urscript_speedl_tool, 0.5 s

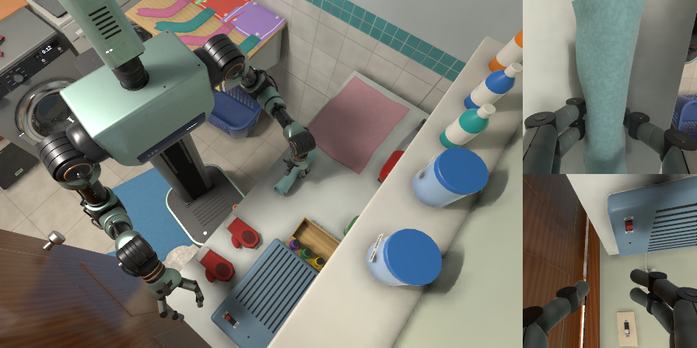R -208 939 -44, 49 64 -59, 76 0 64, 45, tips 0 -32 145, 12 31 146, -12 30 146. L 136 1130 463, 0 100 0, -77 0 63, 16, tips 0 16 144, 12 -17 145, -12 -17 146. Base. Camera 2033, 0 93 37, 100 0 0

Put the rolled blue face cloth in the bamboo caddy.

speedl(in_tool([0.000, 0.000, 0.000, 0.00, 0.00, 0.00]), a=5) # right
rq_move(163) # right
set_thumb([0.000, 0.000, 0.000]) # right
set_index([0.000, 0.000, 0.000]) # right
set_middle([0.000, 0.000, 0.000]) # right
speedl(in_tool([-0.001, 0.000, -0.013, 0.00, 0.00, 0.00]), a=5) # left
rq_move(253) # left
set_thumb([0.000, 0.000, 0.000]) # left
set_index([0.000, 0.000, 0.000]) # left
set_middle([0.000, 0.000, 0.000]) # left
set_base([0.000, 0.000, 0.000])
